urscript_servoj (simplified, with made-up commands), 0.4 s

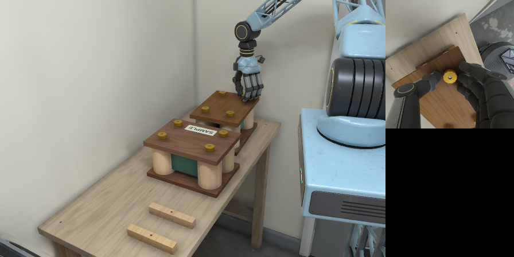R joints 93 55 43 94 -47 51 -165, 375 -644 175, 0 0 -100, -71 71 0, 40, tips 0 -33 176, 30 30 178, 0 30 178, -30 30 178. Torso joints 624. Base. Camera 245 782 754, 22 -86 -47, -97 -24 -3
servoj([1.6162, 0.9622, 0.7522, 1.6424, -0.8175, 0.8830, -2.8815])
rq_move(189)
set_thumb([0.000, -0.033, 0.176])
set_index([0.030, 0.030, 0.178])
set_middle([0.000, 0.030, 0.178])
set_ring([-0.030, 0.030, 0.178])
set_torso([0.624])
set_base([0.000, 0.000, 0.0000])

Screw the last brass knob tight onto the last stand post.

servoj([1.6151, 0.9579, 0.7457, 1.6448, -0.8093, 0.8739, -2.8545])
rq_move(201)
set_thumb([0.000, -0.027, 0.176])
set_index([0.030, 0.026, 0.178])
set_middle([0.000, 0.025, 0.178])
set_ring([-0.030, 0.025, 0.178])
